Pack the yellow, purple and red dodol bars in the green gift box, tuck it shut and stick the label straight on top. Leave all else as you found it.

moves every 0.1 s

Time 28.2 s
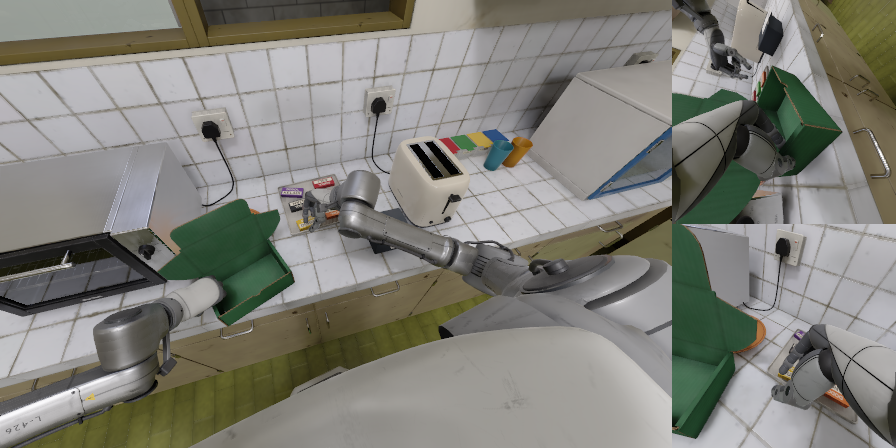C553 R478644360467593482451499587009t515531634i517566635m507547580r489543571e585625311 L417658310468587538423500436000t516462634i518442635m507451567r488453560e351587221 E477553

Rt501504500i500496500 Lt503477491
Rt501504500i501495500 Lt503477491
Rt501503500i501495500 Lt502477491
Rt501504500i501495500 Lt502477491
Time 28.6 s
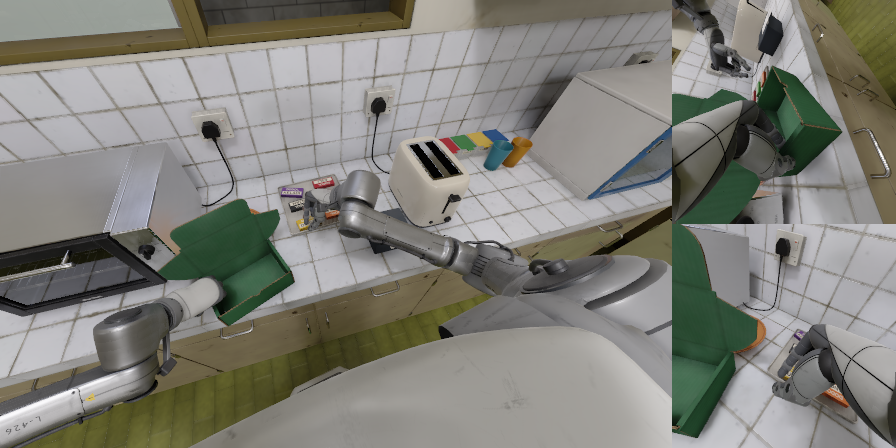C553 R478644360467593482451499587001t516536634i518561636m507547580r489543571e585625311 L417658310468587538423500436000t516462634i518442635m507451567r488453560e351587221 E477553

Ri500495500 Lt502477491
Rt500504500i500496500 Lt502477491
R501500501t500498501i499506500 Lt502477491
R503501507501501500500t499494500i499511499 Lt502477491
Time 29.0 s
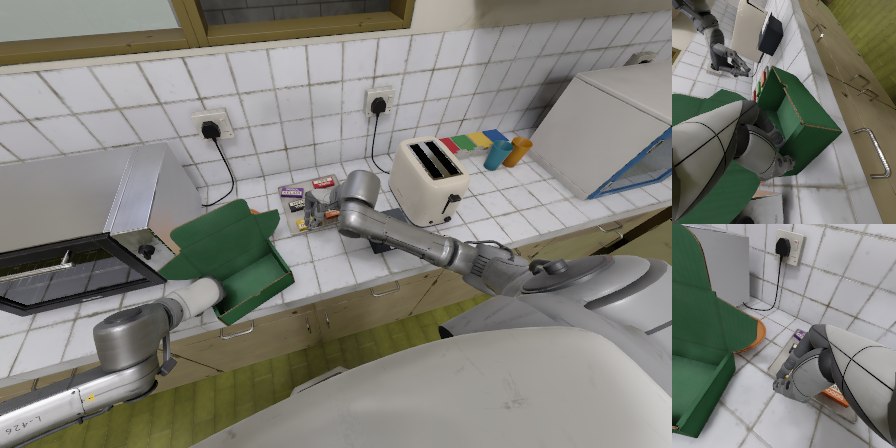C553 R478644360467593482451499587000t517539634i518557636m507547581r489543571e585624311 L417658310468587538423500436000t516462634i518442635m507451567r488453560e351587221 E477553

R505503516500502500500t499491500i499514500 Lt502477491
R509506529500503500500t498490500i499513500 Lt502477491
R511507539500504500500t498489500i499512500 Lt502477491
R512508543500505500500t498489500i499511500 Lt502477491
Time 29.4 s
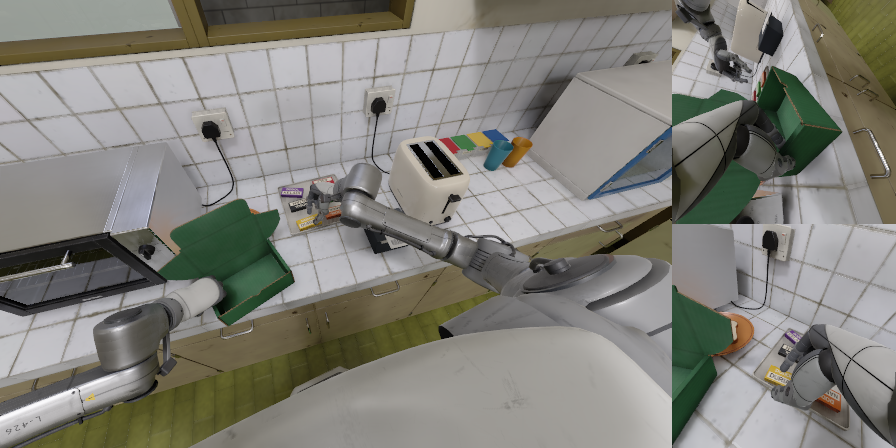C553 R481647371466593483454500589017t515528634i516574635m507547581r489543571e585622314 L417658310468587538423500436000t516462634i518442635m507451567r488453560e351587221 E477553

R511508539500505500500t499491500i500508500 Lt502477491
R509506529i500505500 Lt502477491
R505503518501502500500 Lt502477491
R502500508 Lt502477491
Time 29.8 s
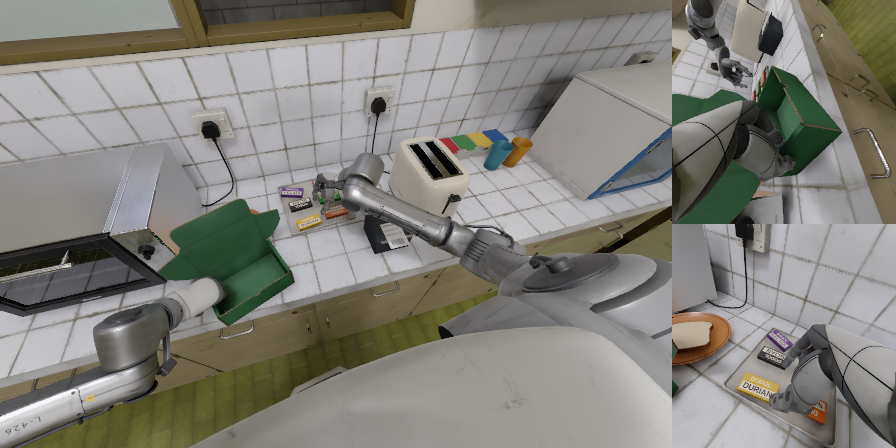C553 R484649384466593485459500591029t513519634i516583635m507547581r489543571e584620318 L417658310468587538423500436000t516462634i518442635m507451567r488453560e351587221 E477553

Lt502477491
R501499499 Lt502477491
Lt502477491
Lt502477491
R500500499 Lt502477491
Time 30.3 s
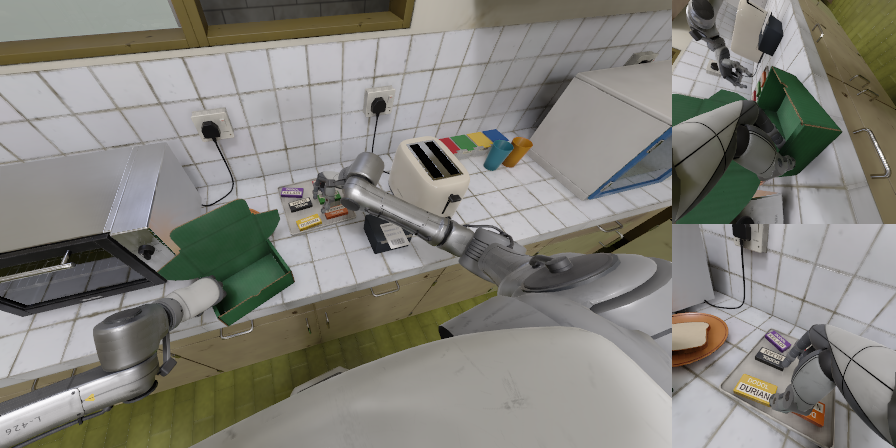C553 R484649385466593485459499591030t513519634i516583635m507547581r489543571e583620318 L417658310468587538423500436000t516462634i518442635m507451567r488453560e351587221 E477553

R494511497500499500500 Lt502477491
R485526494500498500500 Lt502477491
R480534492 Lt502477491
R482532491 Lt502477491
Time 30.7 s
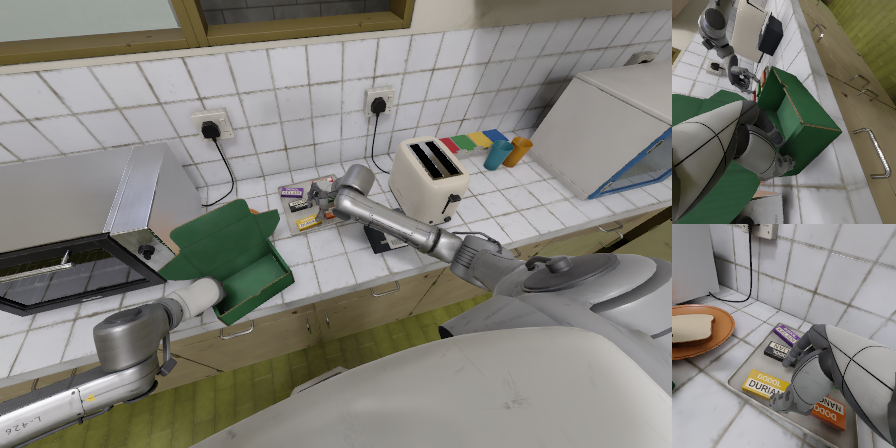C553 R478660383466593484457500590030t513519634i516583635m507547581r489543571e579624316 L417658310468587538423500436000t516462634i518442635m507451567r488453560e351587221 E477553

R487525492 Lt502477491
R492516495 Lt502477491
R494509500 Lt502477491
R495503506 Lt502477491
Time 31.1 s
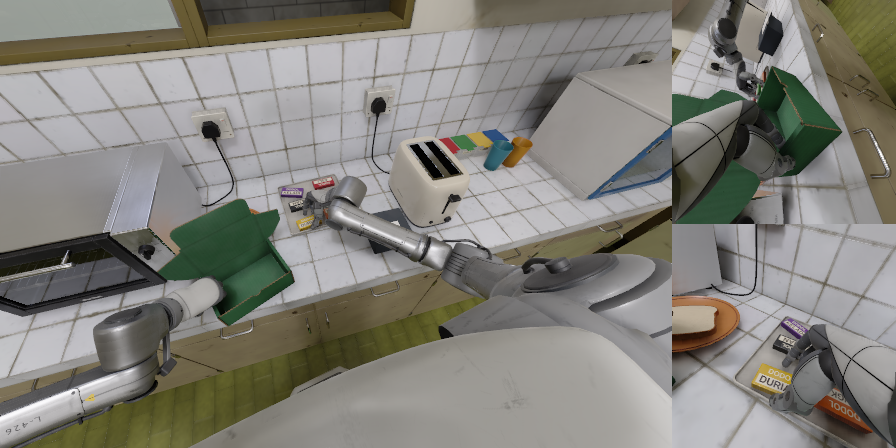C553 R475667382466593484457500590030t513518634i516583635m507547581r489543571e574627313 L417658310468587538423500436000t516462634i518442635m507451567r488453560e351587221 E477553

R495500510 Lt502477491
R495499511 Lt502477491
R497500507 Lt502477491
Rt500501499 Lt502477491
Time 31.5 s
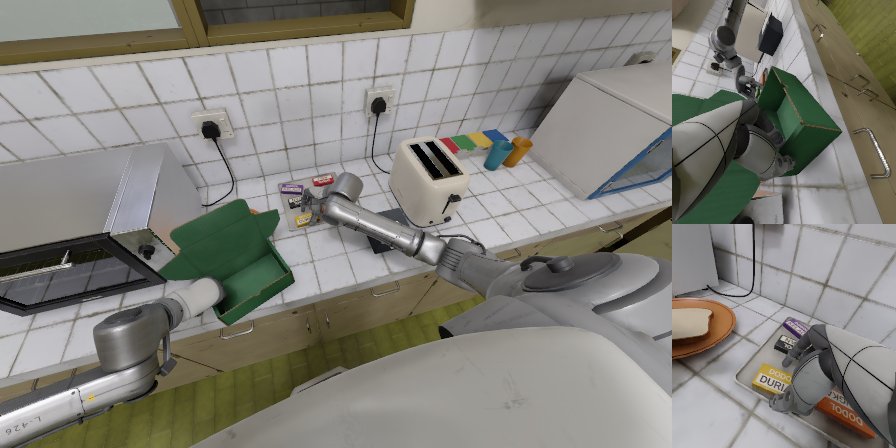C553 R473667386466593484457500590031t513518634i516583635m507547581r489543571e571626316 L417658310468587538423500436000t516462634i518442635m507451567r488453560e351587221 E477553

R502502498 Lt502477491
R503506497t500502500i500499500 Lt502477491
R502506497t500500501i500496500 Lt502477491
Rt500499501i500495500 Lt502477491
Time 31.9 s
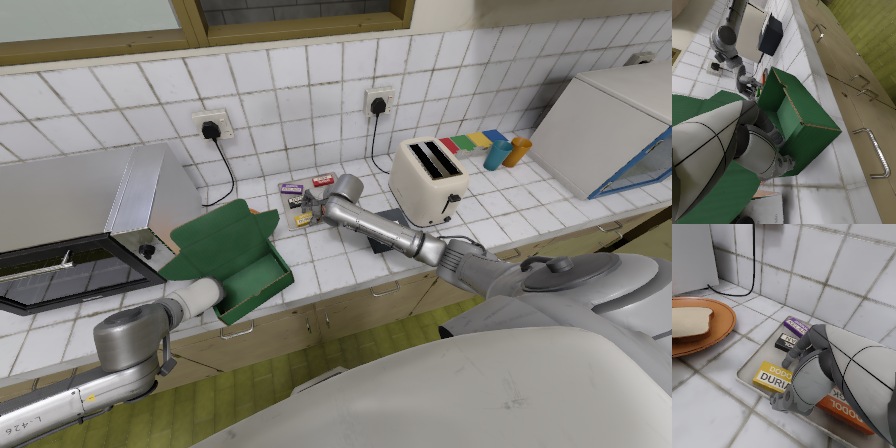C553 R473667386466593484457500590026t514521634i516580635m507547581r489543571e571627316 L417658311468587538423500436000t516462634i518442635m507451567r488453560e351587222 E477553

R501506499i500495500 Lt502477491
Ri500495500 Lt502477491
Ri500495500 Lt502477491
Ri500495500 Lt502477491
